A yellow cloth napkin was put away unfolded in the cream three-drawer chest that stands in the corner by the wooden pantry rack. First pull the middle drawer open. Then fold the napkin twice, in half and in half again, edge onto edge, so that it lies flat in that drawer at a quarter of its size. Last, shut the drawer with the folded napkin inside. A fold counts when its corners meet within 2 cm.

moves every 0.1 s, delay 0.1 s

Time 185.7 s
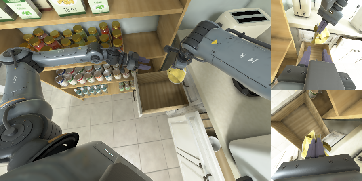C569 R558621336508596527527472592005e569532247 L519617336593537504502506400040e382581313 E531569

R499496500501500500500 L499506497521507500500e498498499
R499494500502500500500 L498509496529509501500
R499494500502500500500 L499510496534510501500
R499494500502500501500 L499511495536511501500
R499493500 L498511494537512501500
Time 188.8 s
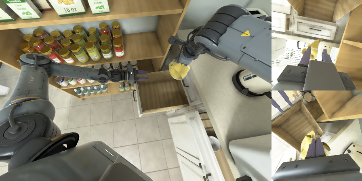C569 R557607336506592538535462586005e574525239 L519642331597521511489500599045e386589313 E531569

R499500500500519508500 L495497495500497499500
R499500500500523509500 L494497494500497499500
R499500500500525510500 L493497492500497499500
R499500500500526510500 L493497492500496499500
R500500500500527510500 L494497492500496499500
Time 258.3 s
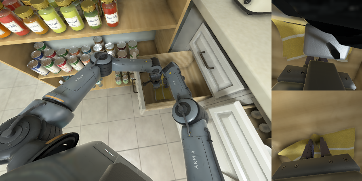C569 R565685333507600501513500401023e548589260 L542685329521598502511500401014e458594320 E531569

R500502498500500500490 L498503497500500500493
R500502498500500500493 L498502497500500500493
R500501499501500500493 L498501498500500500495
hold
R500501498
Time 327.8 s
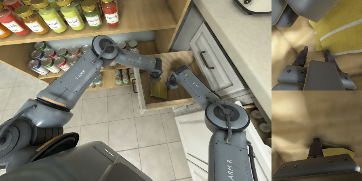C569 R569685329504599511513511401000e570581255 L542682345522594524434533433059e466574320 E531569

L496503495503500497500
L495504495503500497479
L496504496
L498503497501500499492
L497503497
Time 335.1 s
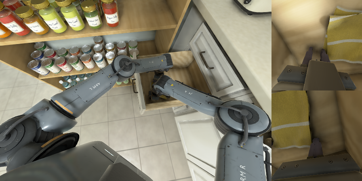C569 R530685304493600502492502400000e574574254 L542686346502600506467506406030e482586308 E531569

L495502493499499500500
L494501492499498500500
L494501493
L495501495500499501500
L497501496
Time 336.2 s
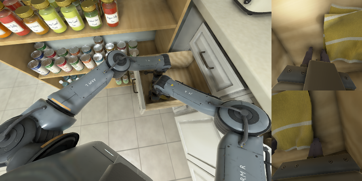C569 R530685304493600502492502400000e574574254 L539685342501600505469505405030e478584312 E531569

L501492504
L500490507
L497489509
L493488509
L492489508
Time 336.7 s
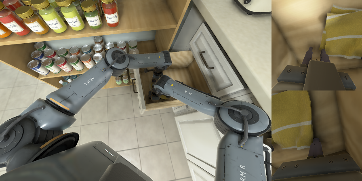C569 R530685304493600502492502400000e574574254 L538680345501600505470505405030e476581314 E531569

L495494505
hold
hold
R501495499 L500500499499501500500
R502488499e503488500 L500499500499504500510
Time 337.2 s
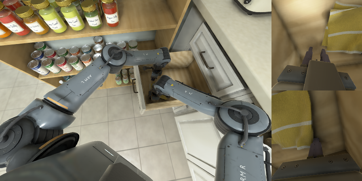C569 R530685304493600502492502400000e574574254 L537678347501600504469505405030e475580315 E531569

R507482500 L499498499500508501500
R512480501 L498498497500511501500
R517482503501500499500 L497498495499514502500
R521486506 L495499494498516503500
R525489509501500499500 L495499493499516503500
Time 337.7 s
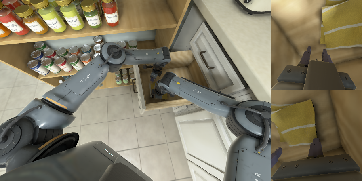C569 R537675305493600504492503400000e579566251 L535677345499600503451502413040e475577315 E531569

R529491512 L496499494499515503500
R534494516501500499500 L497500495500515502500e502492500
R538497520502500498500 L500500495501515502500
R539500522502500498500 L501500495501515502500
R538503523502500499500 L501500495501515502500
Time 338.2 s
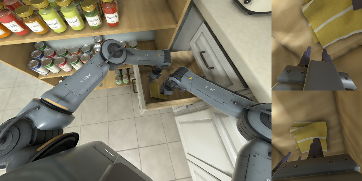C569 R555672313496600506492506400000e582565249 L534677342495600504427499431040e476574315 E531569

R532506526503500499500 L501500495502515501500
R525508526503500499500 L501501496502513501500
R515506520502500500500 L501501498502509502500
R509505513502500500500 L501501498501506501500
R505503506 L501500498501503500500
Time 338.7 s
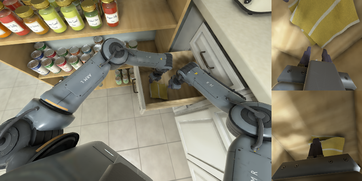C569 R569675326496599510492509401000e577570252 L535677340494599508413499450040e477573314 E531569

hold
R499500500
hold
hold
hold
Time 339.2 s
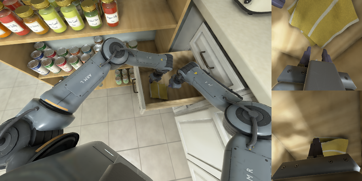C569 R570675326497599511492511401000e577571252 L535677340494599509413499451040e477572314 E531569

R501503501 L499503501500502500500
R502507503 L499507502500505500500
R502512504 L498510502500507500500
R502515504 L498512502500508500500
R501514503e494517501 L498512502500506500500
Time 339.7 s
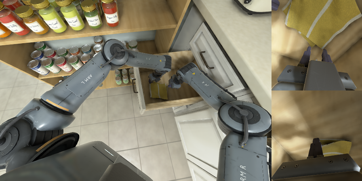C569 R571681328497599511492510401000e574575254 L534682341495599510408499461040e477574314 E531569

R499511502 L499510501500504500500
R499510500 L500508500
R499508500 L500507500e498509499
R500506500 L500505500e499509500
R500504500 L500503500
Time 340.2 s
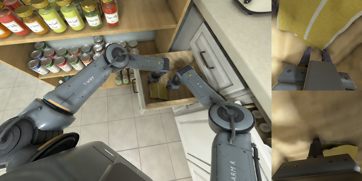C569 R570685328497599511492510401000e572580254 L534685341495599510407499463040e477578314 E531569

hold
hold
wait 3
R499502500 L499503500
R499503500 L499503500500500500496
hold
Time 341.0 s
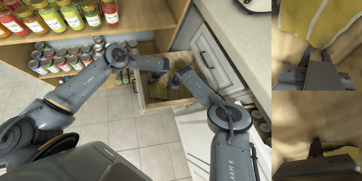C569 R570686329497599511492510401000e572581254 L534685341495599509407499463040e477578314 E531569

hold
hold
hold
L499503499
L499503499500500500495
hold
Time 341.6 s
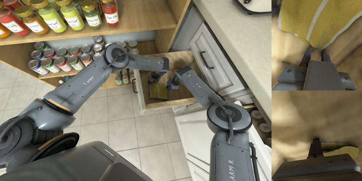C569 R570686328496599511492510401000e572581254 L534685341495599509407499463031e477579314 E531569

hold
L499503499500500501495
hold
hold
L499503499500500500495
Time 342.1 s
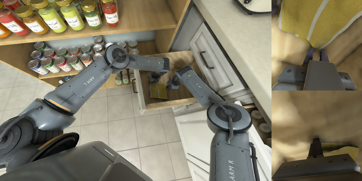C569 R570686329496599511492510401000e572581254 L534685341495599509407499464026e477579313 E531569

hold
hold
hold
hold
hold
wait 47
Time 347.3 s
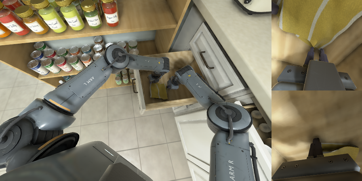C569 R570686329496599511492510401000e572581254 L534685341495599509407499464021e477579313 E531569

hold
L499503499500500500496
hold
L499503498
hold
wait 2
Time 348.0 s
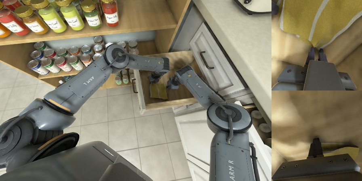C569 R570686329496599511492510401000e572581254 L534685341495599509407499464017e477579313 E531569

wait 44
L499503498500500500495
hold
hold
hold
hold
hold
L499503499500499500497
L499503499500499500497
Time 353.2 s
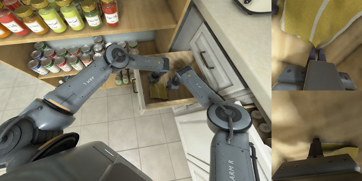C569 R570686329496599511492510401000e572581254 L534685341495599509407499464009e477579313 E531569

L499503499500500500497
hold
hold
hold
hold
L498503499500500501505
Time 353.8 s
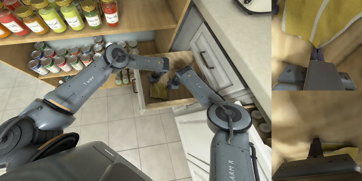C569 R570686329496599511492510401000e572581254 L534685341496599509407499463004e477579314 E531569

hold
hold
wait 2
L499503498500500500497
hold
hold
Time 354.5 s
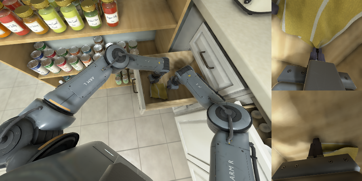C569 R570686329496599511492510401000e572581254 L534685341495599509407499463007e477579313 E531569

L499503498500500500507
hold
hold
hold
hold
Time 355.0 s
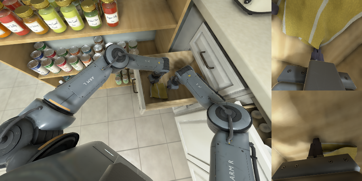C569 R570686329496599511492510401000e572581254 L534685341495599509407499464003e477579313 E531569

hold
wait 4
R498503501
R497502503
R496502504 L498503499
R496502503
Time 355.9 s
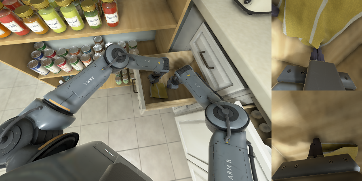C569 R569686330497599511492510401000e570582255 L534685341496599509407499464004e477579314 E531569

R497502503501500500500
R498500502
R498497501
R499491500
R499486499500500501500
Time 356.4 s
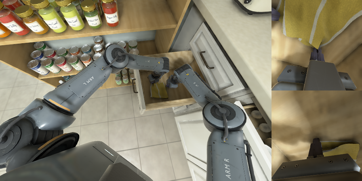C569 R569683331496599512492511401000e570580255 L534685341496599509407499464004e477579314 E531569

R496481500500500502500
R491479501501500503500
R483482501502500505500
R478487501502499507500
R472494500502498509500
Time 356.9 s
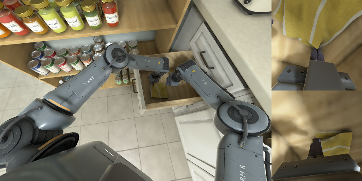C569 R562674332489598514492513401000e575574253 L534685341496599509407499464004e477579314 E531569

R471500500502499510500
R478507500501499508500
R486512500501499505500
R492514500
R497514500
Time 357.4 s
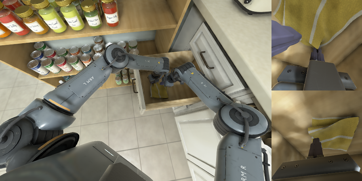C569 R552678332477596516492515401000e576578253 L534685341496599509407499464004e477579314 E531569

R501513500
R504510500500500499500
R506508500500501498500
R507505500500501498500
R508504500500500497500
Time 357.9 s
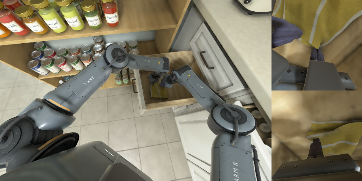C569 R555683332480597516492515401000e574582253 L534685341496599509407499464004e477579314 E531569

R509503500499500497500
R509502499499501497500
R509502499499501497500
R509502499499500497500
R507502499500500497500
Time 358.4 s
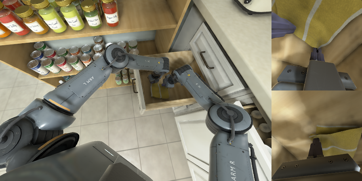C569 R559684333485598515492514401000e572582254 L534685341496599509407499464004e477579314 E531569

R507502499500501497500
R507502499499501498500
R504502499499500499500
R502502499500500499500
hold
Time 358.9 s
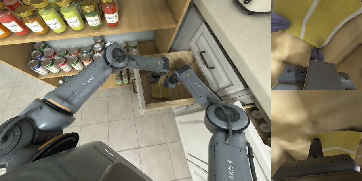C569 R562684332488598515492514401000e571582254 L534685341496599509407499464004e477579314 E531569

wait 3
L499500499
L499498499
L499495500
L499493501500500500540
L499491501500500500540
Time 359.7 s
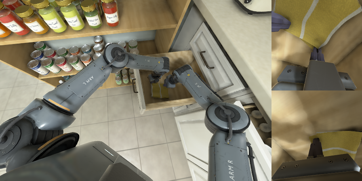C569 R562684332488598515492514401000e571582254 L534684341495599509407499464004e476577314 E531569

L500490500500500500540
L501489499500500500540
L502490497500500500540
L503491497500500500527
L502494497
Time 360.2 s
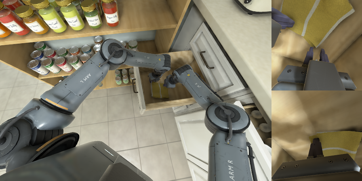C569 R562684332488598515492514401000e571582254 L534678340496599509407499463044e475573315 E531569

L501497498
hold
hold
hold
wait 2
R500497499 L499499500500497500500
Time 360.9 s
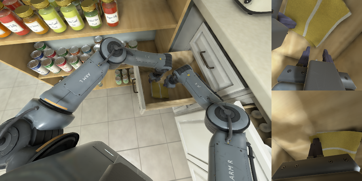C569 R562684332488598515492514401000e571582254 L535677340495599509407499464045e475573315 E531569

R501493499 L499498502499494500500
R502488498499498499500 L499497503498491499500
R502486496498496499540 L498496504497489498500
R501487494499492499540 L498497504498489499500
R499490493499488498540 L499498503498489499500
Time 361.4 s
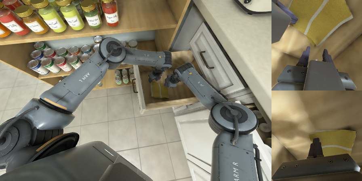C569 R563678330489599513499512401000e574577254 L534676342496600505415499448045e474574316 E531569

R500493491499485497540 L502498500498490498500
R499494490499483497540 L501499502498491498500
R499494491498483498540 L501499501498491498500
R499495491498483498536 L502499500498491498500
R499495491499482498500 L501500501498491498500
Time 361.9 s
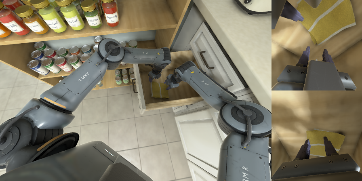C569 R562675326491599507527510404061e575571254 L534675342499600501424500435045e473575317 E531569

R500495490499482498500 L501499501498491499500
R499494490499482497500e503492499 L501499501498492499500
R499495491499482497500 L502499500498493498500
R497497492499483498500 L501499501499494498500
R494498492499483499500 L501499501500496499500
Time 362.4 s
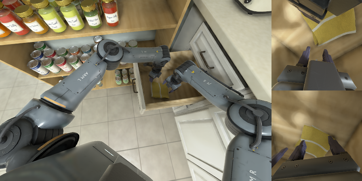C569 R562672321494600503558506419075e576566253 L535674342502600498435499424045e471576317 E531569

R493500492499482499500e501500500 L501500500500498500500
R493501493500482498500
R492502493500483498500
R491502493500483499500e498498500
R491502493499482499500e500502500 Le501498500
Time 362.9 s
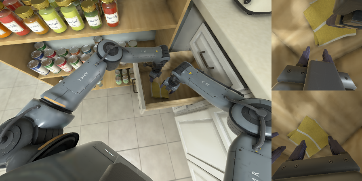C569 R558673317496600500582503443075e576565253 L535674342502600498437499422045e471577317 E531569

R492501493499482499500
R492501494500482499500
R492503493500483499500
R492502493500484499500e500499500
R493502494500484499500e500501500
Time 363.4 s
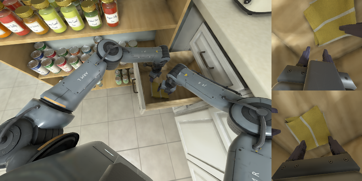C569 R553674313498600499597501474075e575564254 L535674342502600498437499422045e471576317 E531569

R495501496500488499500e500502500 L500500500
R497500498500493499500e500501500
hold
R500500499500499500500
hold
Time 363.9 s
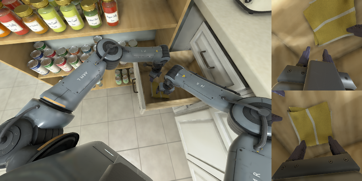C569 R551673311500600499600500490075e575564253 L535674342502600498437499422045e471576317 E531569

hold
R500503499
R499506498
R499509497
R499511495
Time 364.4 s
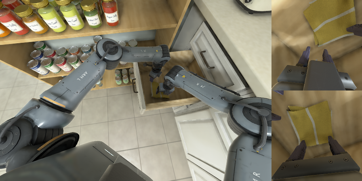C569 R551675311500600499600500490075e575565253 L535674342502600498437499422045e471576317 E531569

R499510494
R500508494
R500506494
R500504494
R499503494
